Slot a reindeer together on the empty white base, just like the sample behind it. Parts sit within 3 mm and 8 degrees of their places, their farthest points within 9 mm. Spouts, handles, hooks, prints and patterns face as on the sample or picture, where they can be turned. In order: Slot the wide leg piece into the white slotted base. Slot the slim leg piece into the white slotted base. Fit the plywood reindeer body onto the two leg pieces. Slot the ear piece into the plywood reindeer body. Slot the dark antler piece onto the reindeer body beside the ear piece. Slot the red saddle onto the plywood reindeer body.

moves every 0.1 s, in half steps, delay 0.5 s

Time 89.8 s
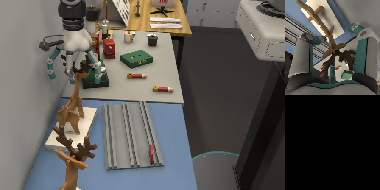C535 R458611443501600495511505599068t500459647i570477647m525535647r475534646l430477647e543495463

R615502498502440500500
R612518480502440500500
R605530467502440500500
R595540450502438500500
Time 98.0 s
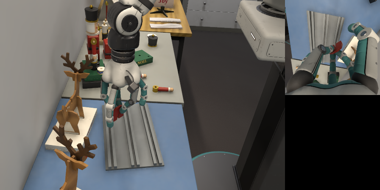C535 R493616409499600491424505564005t500495646i570477647m507511644r493511644l430477647e558482447

R426484535491560491500
R433494530493548493500
R450510520496528497500
R469524512498512500500
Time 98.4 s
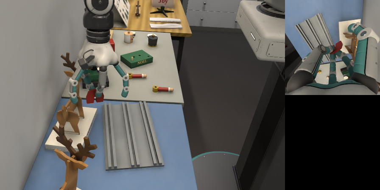C535 R476609417498599485467514594005t500495646i570477647m507511644r493511644l430477647e553484454

R488526503
R498518500
R502512500
R502508502
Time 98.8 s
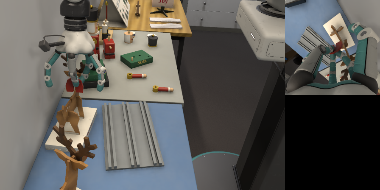C535 R460607423498598480508520598005t500495646i570477647m507511644r493511644l430477647e546491459

hold
R502500502500500500500
hold
hold
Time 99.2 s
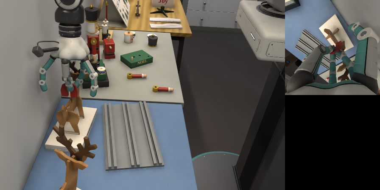C535 R457612424498598480511521597005t500495646i570477647m507511644r493511644l430477647e543496459

hold
R502500502
R502504502
R502506502498498500500
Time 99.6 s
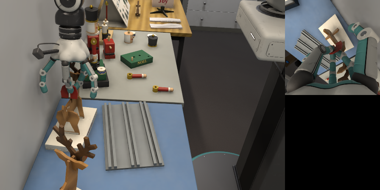C535 R457613424498598480511520597005t500495646i570477647m507511644r493511644l430477647e542497459

R502506502
R502506502
R502508502
R502510500
R502512500
R504512500
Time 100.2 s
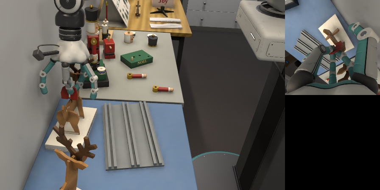C535 R457614423498598479510521597005t500495646i570477647m507511644r493511644l430477647e542498459

R504514501
R502514500
R502514500
hold
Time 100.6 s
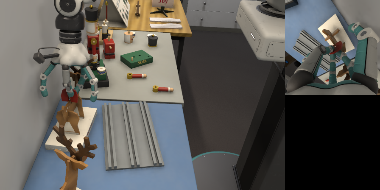C535 R457616423498598479510521597005t500495646i570477647m507511644r493511644l430477647e541499458

hold
R502498502
hold
hold
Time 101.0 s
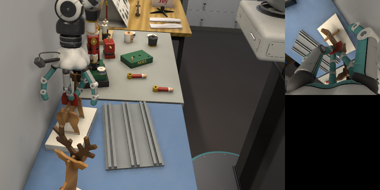C535 R457619423498598479510521597005t500495646i570477647m507511644r493511644l430477647e541501458

R502496502
R502494502502500500500
R502494502508500499500
R502494502512500499500
R502500500510500499500
R502504502
R502506504
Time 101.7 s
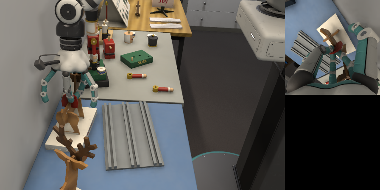C535 R457621423498598479510521597005t500495646i570477647m507511644r493511644l430477647e540502458

hold
R502502504
hold
hold
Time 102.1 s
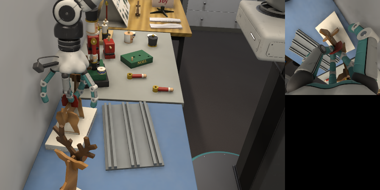C535 R457621423499599486510514598005t500495645i570477647m507511644r494511644l430477647e540503456

R502498502
R502494502
R502494504
R503494506502500500500
R502498504
R502504502
R504506501
R504508503
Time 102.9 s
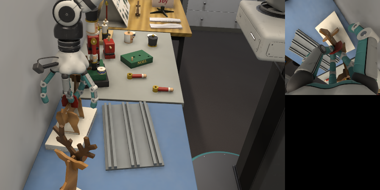C535 R457621423499599486510514598005t500495645i570477647m507511644r493511644l430477647e540503456

hold
hold
hold
R504504503
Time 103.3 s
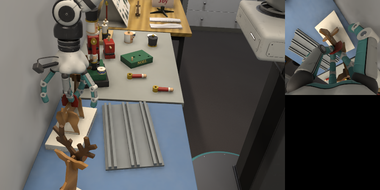C535 R457621423499599487510513599005t500495645i570477647m507511644r493511644l430477647e540503456

R504506503
R504506500
R504506498
R501504496
R501504496
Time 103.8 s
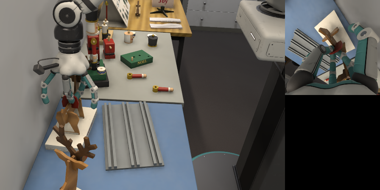C535 R457622423499599487510513599005t500495646i570477647m507511644r494511644l430477647e540504456

R503504496500500500500
R504504498
hold
hold
